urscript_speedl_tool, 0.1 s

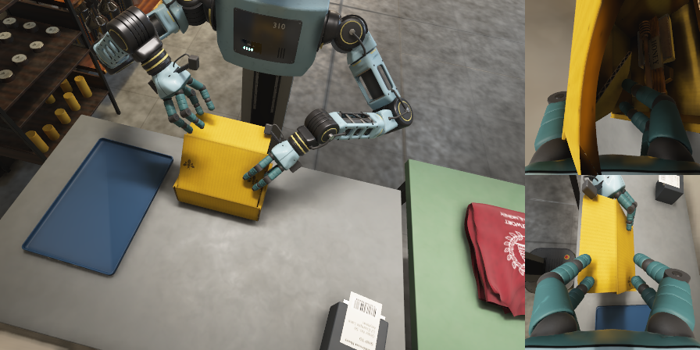R -105 545 498, 56 78 -28, -22 -18 -96, 56, tips 18 -36 131, 19 36 131, -19 36 131, -19 -36 131. L 35 671 405, -73 54 -41, 16 72 67, 25, tips 18 19 131, 19 -21 132, -19 -18 131, -19 18 130. Base. Camera 1603, 7 85 53, 100 -9 0

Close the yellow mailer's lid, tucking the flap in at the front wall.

speedl(in_tool([0.112, -0.006, 0.149, 0.20, -0.01, 0.17]), a=5) # right
rq_move(127) # right
set_thumb([0.000, 0.000, 0.000]) # right
set_index([0.000, 0.000, 0.000]) # right
set_middle([0.000, 0.000, 0.000]) # right
set_ring([0.000, 0.000, 0.000]) # right
speedl(in_tool([-0.003, 0.000, -0.002, 0.00, 0.00, 0.00]), a=5) # left
rq_move(206) # left
set_thumb([0.000, 0.000, 0.000]) # left
set_index([0.000, 0.000, 0.000]) # left
set_middle([0.000, 0.000, 0.000]) # left
set_ring([0.000, 0.000, 0.000]) # left
set_base([0.000, 0.000, 0.00])
